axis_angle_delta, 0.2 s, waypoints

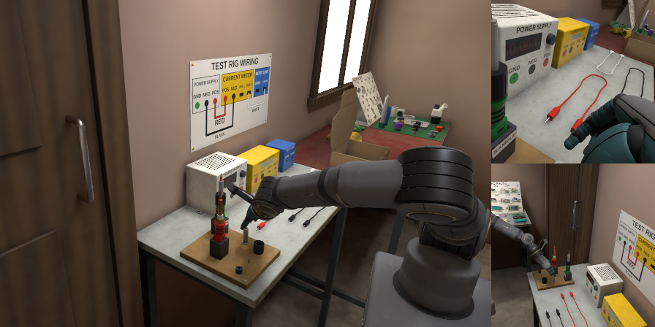R 490 -39 78, 50 -4 -87, -8 -100 0, 13, tips 13 21 105, 13 58 106, 6 37 62. Base. Camera 206 676 559, 36 -85 -38, -91 -40 5

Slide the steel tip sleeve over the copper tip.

position: -0.1 0.0 -1.2; gripper: 1.3; thumb: 0.0 0.0 0.0; index: 0.0 0.0 0.0; middle: 0.0 -0.1 -0.1
base: 0.0 0.0 0.0
